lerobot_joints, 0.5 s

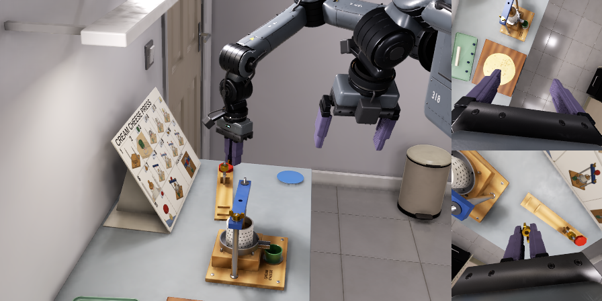R joints 99 56 -121 95 -67 3 -88, 480 -386 189, 0 0 -100, 60 -80 1, 15. L joints 133 56 -101 125 -73 39 -107, 379 173 504, 1 -35 -94, -99 9 -4, 94. Torso joints 586. Base. Camera 729 1018 907, -14 -89 -44, -99 15 3
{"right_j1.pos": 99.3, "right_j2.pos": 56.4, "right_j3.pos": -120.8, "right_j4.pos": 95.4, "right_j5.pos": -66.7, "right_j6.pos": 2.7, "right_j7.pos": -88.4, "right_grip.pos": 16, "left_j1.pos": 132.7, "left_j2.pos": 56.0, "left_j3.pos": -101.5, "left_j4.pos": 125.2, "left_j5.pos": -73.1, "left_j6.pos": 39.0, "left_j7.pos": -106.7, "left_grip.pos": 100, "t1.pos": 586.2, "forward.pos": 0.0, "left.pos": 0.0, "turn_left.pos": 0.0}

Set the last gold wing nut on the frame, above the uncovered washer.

{"right_j1.pos": 102.1, "right_j2.pos": 48.0, "right_j3.pos": -117.7, "right_j4.pos": 104.6, "right_j5.pos": -69.9, "right_j6.pos": 3.1, "right_j7.pos": -85.3, "right_grip.pos": 7, "left_j1.pos": 132.7, "left_j2.pos": 56.0, "left_j3.pos": -101.5, "left_j4.pos": 125.2, "left_j5.pos": -73.1, "left_j6.pos": 38.9, "left_j7.pos": -106.7, "left_grip.pos": 100, "t1.pos": 586.5, "forward.pos": 0.1, "left.pos": 0.0, "turn_left.pos": 0.0}
